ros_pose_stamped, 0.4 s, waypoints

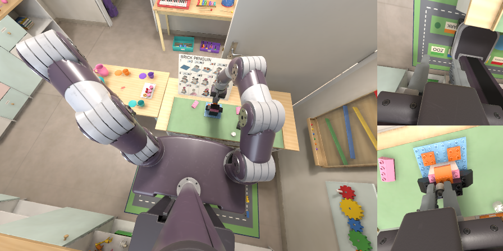R 503 -96 139, -1 0 -100, -2 -100 0, 14. L 232 389 208, 0 0 -100, 0 -100 0, 36. Base. Camera -2 11 898, 36 6 -93, 16 -99 0
right_pose: {position: {x: 0.5026, y: -0.0956, z: 0.1395}, orientation: {x: 1.000, y: -0.009, z: -0.004, w: 0.000}}
right_gripper: {position: 0.0144}
left_pose: {position: {x: 0.2322, y: 0.3891, z: 0.2083}, orientation: {x: 1.000, y: -0.002, z: -0.002, w: 0.002}}
left_gripper: {position: 0.0356}
base: {forward: 0.0000, left: 0.0000, turn_left: 0.000}

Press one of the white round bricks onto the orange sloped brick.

right_pose: {position: {x: 0.5035, y: -0.0949, z: 0.1374}, orientation: {x: 1.000, y: -0.009, z: -0.003, w: -0.001}}
right_gripper: {position: 0.0005}
left_pose: {position: {x: 0.2322, y: 0.3886, z: 0.2084}, orientation: {x: 1.000, y: -0.006, z: 0.001, w: -0.002}}
base: {forward: 0.0000, left: -0.0002, turn_left: 0.000}
